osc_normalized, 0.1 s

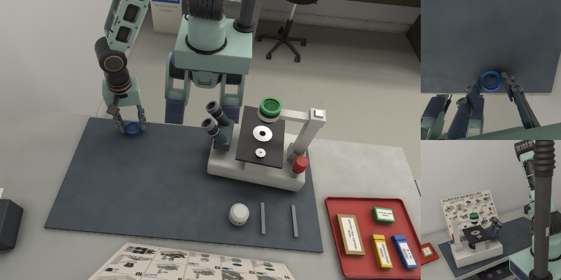R 344 -210 45, 0 0 -100, 28 -96 0, 51. Base. Camera 862 56 767, -56 -1 -83, -9 99 5

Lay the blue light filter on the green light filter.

[0.009, 0.056, 0.128, -0.002, -0.002, 0.037, 0.33, 0.000, 0.000, 0.000]
